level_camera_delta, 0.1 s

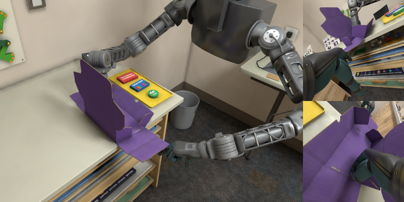R -174 742 879, -35 93 10, 53 29 -79, 0, tips 16 39 122, 20 52 121, 4 51 121, -13 56 122. L 145 787 647, -32 94 10, 92 33 -21, 71, tips 15 13 123, 15 -104 124, 6 -43 74, -10 -40 66. Base. Camera 1577, 5 61 79, 100 -8 0

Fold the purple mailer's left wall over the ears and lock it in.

R502513501501500499500t503527486i500492497m500500500r500500500 L493468510503501500501t500500500i500498500m500500500r500500500 B500500500
